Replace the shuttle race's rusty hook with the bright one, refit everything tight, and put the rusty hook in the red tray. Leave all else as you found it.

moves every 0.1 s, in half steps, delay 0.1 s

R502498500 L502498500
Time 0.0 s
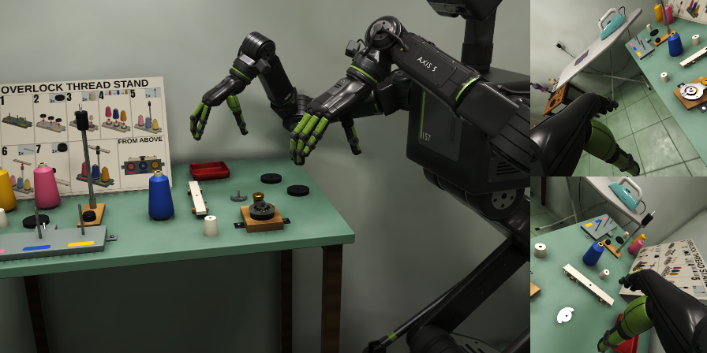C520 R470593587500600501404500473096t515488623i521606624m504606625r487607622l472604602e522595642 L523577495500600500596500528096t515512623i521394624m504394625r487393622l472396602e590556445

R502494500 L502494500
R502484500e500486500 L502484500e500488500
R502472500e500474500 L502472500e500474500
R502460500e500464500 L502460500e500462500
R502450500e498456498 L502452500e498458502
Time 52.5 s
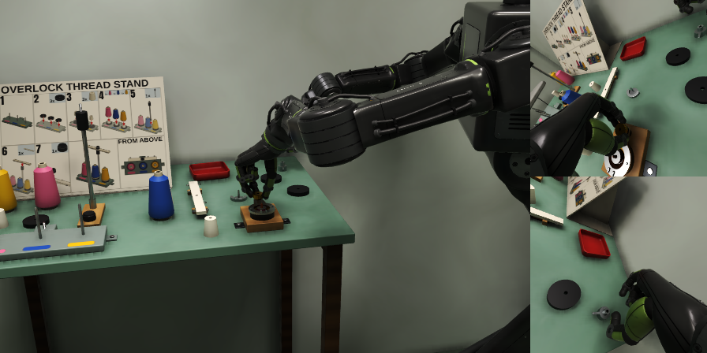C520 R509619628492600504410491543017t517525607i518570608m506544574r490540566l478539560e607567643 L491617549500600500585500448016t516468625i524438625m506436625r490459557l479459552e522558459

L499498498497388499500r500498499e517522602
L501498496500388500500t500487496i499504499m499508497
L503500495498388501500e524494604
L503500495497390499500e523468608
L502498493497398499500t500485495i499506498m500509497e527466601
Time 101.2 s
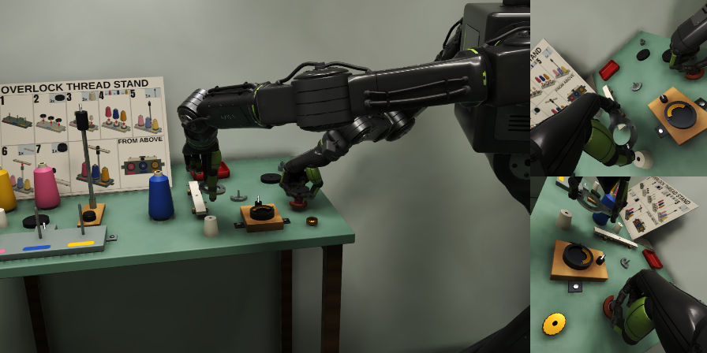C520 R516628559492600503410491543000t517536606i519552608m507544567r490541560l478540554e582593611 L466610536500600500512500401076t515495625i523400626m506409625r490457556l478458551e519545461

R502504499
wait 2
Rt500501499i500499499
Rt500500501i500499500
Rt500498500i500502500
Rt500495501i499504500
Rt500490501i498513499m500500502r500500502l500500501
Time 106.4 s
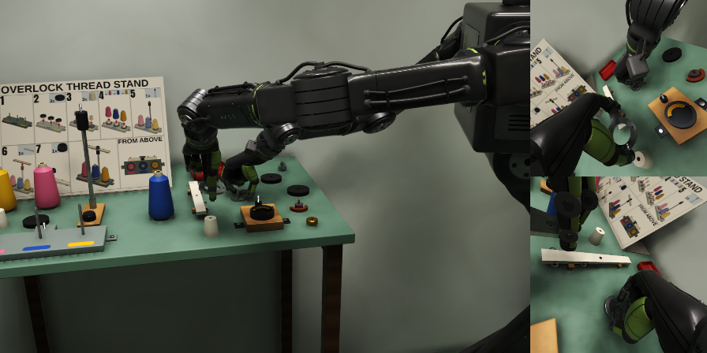C520 R480631577493600505417491556001t518534607i518557608m507543574r490540566l478539560e568586605 L466610536500600500512500401075t515495625i524400626m506409625r490457556l478458551e519545461

Rt500503500i501495500
Rt500503500
Rt500500499i500499499
Rt500502497i500497497m500500498r500500498l501501498
Rt501504497i501496497m500500497r500500497
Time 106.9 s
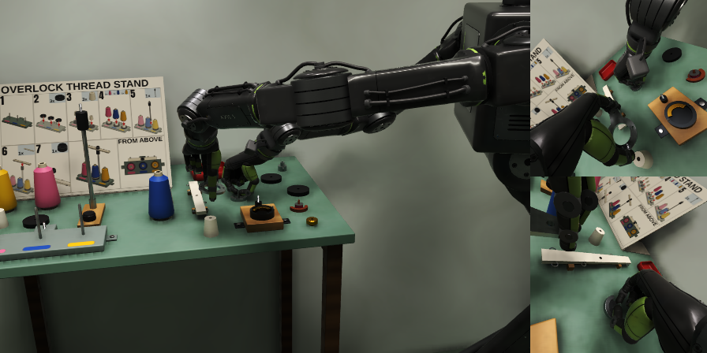C520 R480631577493600505417491556000t517536607i519553609m507543574r490540566l478539560e568585605 L466610536500600500512500401075t515495625i524400626m506409625r490457556l478458551e519545461

Rt501504498m500500497r500500497l501500497
Rt501504499m500500497r500500497l501500497
Rm500500497r500500497
Ri500496498m500500497r500500497l500500498
Rm500500497r500500497l500500498 Lt501486500i497504501m501507500
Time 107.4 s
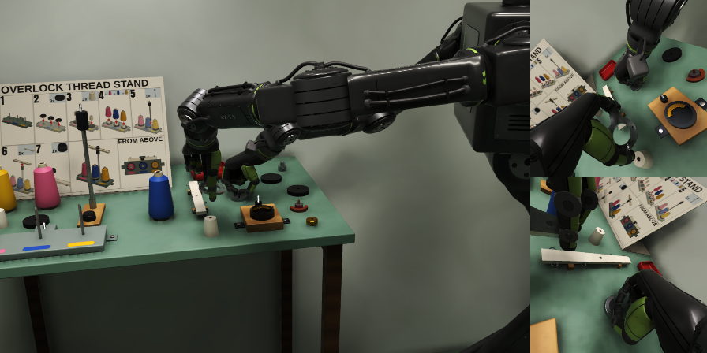C520 R480631577493600505418491556000t518537606i520552607m507543569r490540561l479540556e568586605 L466610536500600500512500401075t515495625i524400626m506409625r490457556l478458551e519545461

R502486499
R503468497t501504498m500500497r500501497l500501498
R510456491
R519456481
R531464467500502500500m500501498r500501499l500501498
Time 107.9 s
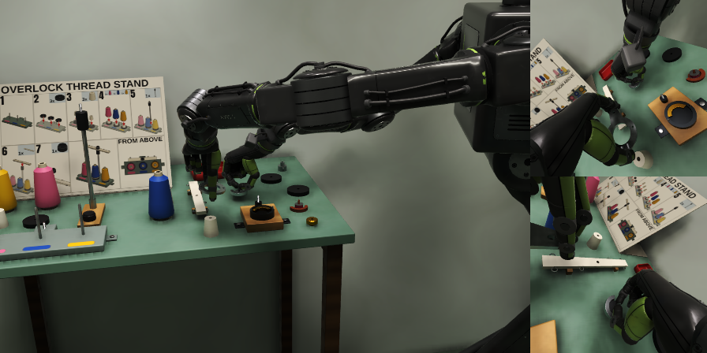C520 R481625576492600505418491556000t518536606i519552607m507543565r490541557l478540553e567584606 L466610536500600500512500401075t515495625i524400626m506408626r490457556l478458551e519545461

R544474450500504500500e496504489
R553482438
R557484435499502498500m500501499r499502499
R556486433499504498500
R551484431
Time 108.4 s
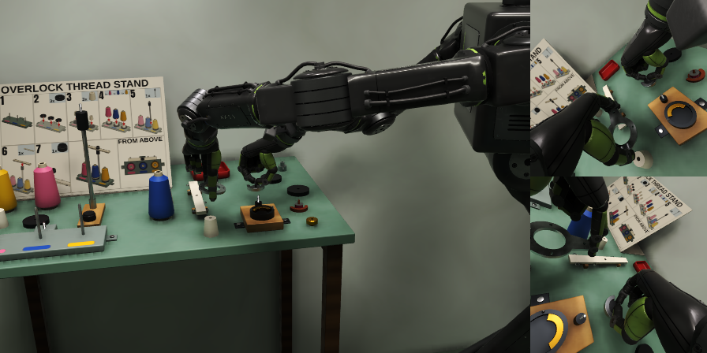C520 R492619563493600505419491558000t518536606i519552607m507545563r490542556l478541551e567587602 L466610536500600500512500401075t515495625i524400626m506408626r490457556l478458551e519545461

R534488430502504499500
R509490432502506499500
R488494439499506498500e469492443
R475500449499504498500e470486449
R475508464500504500500
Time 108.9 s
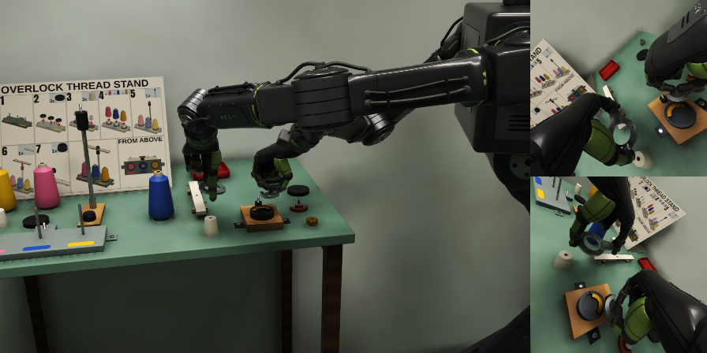C520 R498616545493600506422491561000t518536606i519552607m507545562r490543556l478541551e563588589 L466610536500600500512500401075t515495625i524400626m506408626r490457556l478458551e519545461

R485518480
R496520493
hold
R503500501
hold
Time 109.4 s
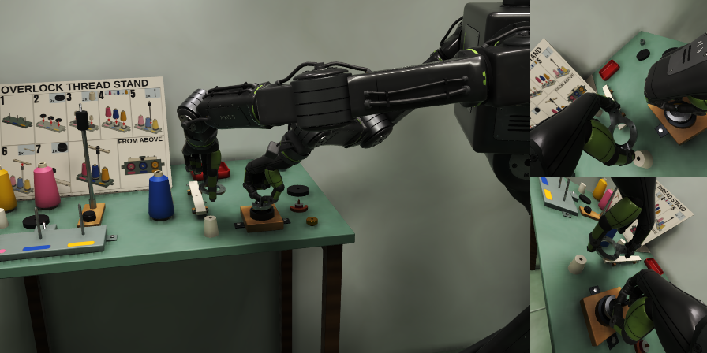C520 R494620539493600506423491563000t518536606i519552607m507545562r490543556l478541551e561588582 L466610536500600500512500401075t515495625i524400626m506408626r490457556l478458551e519545461

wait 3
R503498501
hold
hold
R503498501500486500500
R503498501500472500500
R503498501500466500500
